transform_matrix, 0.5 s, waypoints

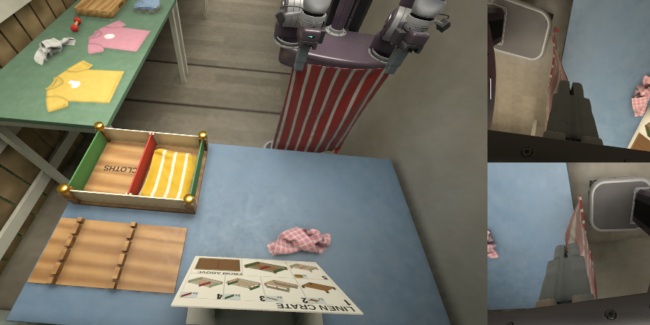R 289 -152 1219, 9 0 -100, -99 -12 -9, 2. L 246 142 1232, 10 1 -100, 99 13 10, 2. Base. Camera 986 -236 1644, -55 -5 -83, -18 98 6
right matrix: 0.124 -0.988 0.091 0.289 -0.992 -0.125 0.000 -0.152 0.011 -0.090 -0.996 1.219; gripper: 0.002
left matrix: -0.134 0.986 0.098 0.246 0.991 0.134 0.011 0.142 -0.002 0.099 -0.995 1.232; gripper: 0.002
base: 0.000 0.000 0.000

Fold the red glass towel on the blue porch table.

right matrix: 0.125 -0.989 0.077 0.302 -0.992 -0.125 0.004 -0.151 0.006 -0.077 -0.997 1.216; gripper: 0.000
left matrix: -0.134 0.987 0.091 0.260 0.991 0.134 0.010 0.144 -0.002 0.092 -0.996 1.229; gripper: 0.006
base: 0.103 0.013 -0.002
